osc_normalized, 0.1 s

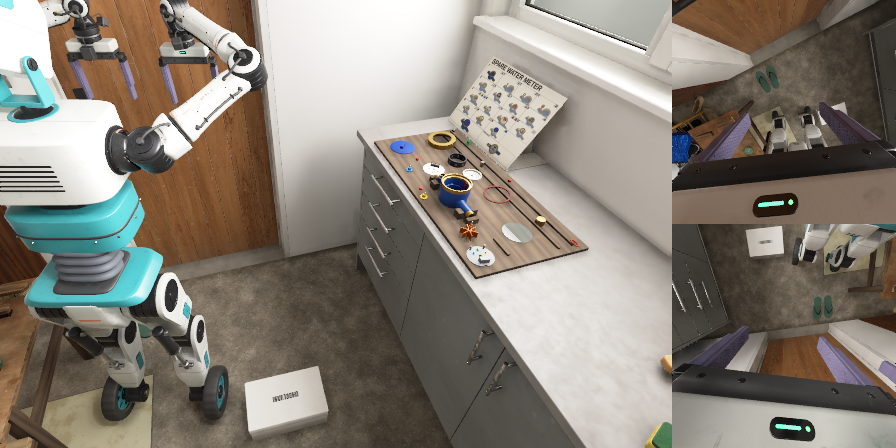R 419 -250 1182, 0 0 -100, 0 100 0, 128. L 450 29 1182, 0 0 -100, 0 -100 0, 128. Base. Camera -756 -658 1719, 74 -3 -67, -2 -100 2

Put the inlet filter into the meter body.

[0.000, 0.000, 0.000, 0.000, 0.000, 0.000, -1.00, 0.000, 0.000, 0.000, 0.000, 0.000, 0.000, -1.00, 0.083, -0.002, -0.071]
